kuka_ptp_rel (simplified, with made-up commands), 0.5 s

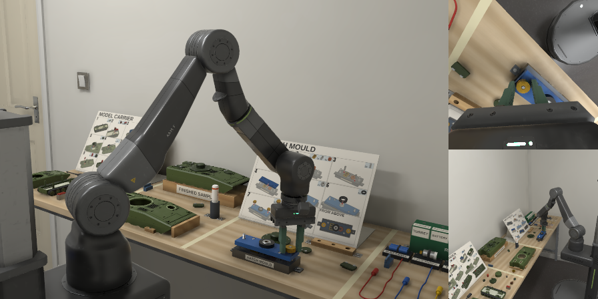R joints 19 47 88 0 45 -73, 510 -226 61, 0 0 -100, -81 59 1, 34. Torso joints 465. Base. Camera -489 -840 593, 74 64 -22, 66 -75 2

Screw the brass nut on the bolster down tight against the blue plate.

PTP_REL {A1 0.04, A2 0.09, A3 -0.25, A4 0.09, A5 0.38, A6 -0.23}
GRIP(0.5)
